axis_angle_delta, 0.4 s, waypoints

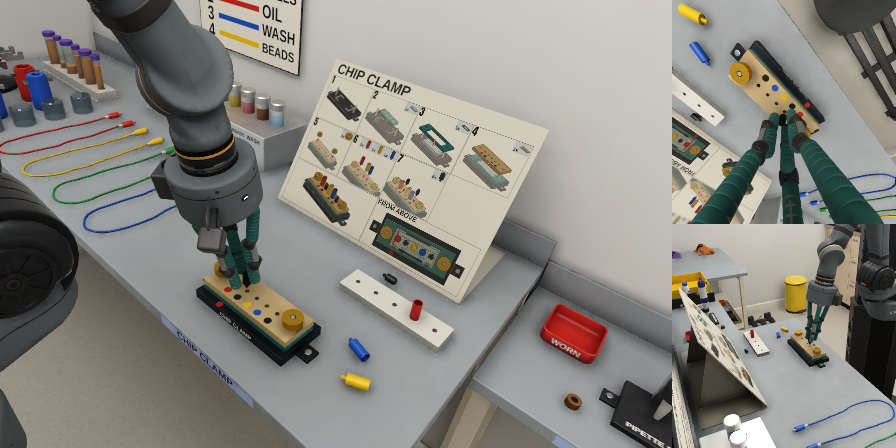R 276 -347 72, 9 -20 -98, -43 88 -22, 15. Base. Camera -195 -233 502, 72 -39 -57, -40 -91 10

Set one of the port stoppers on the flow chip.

position: 0.4 0.0 -0.2; rotation: -0.77 -0.63 0.00 2.2; gripper: 1.2
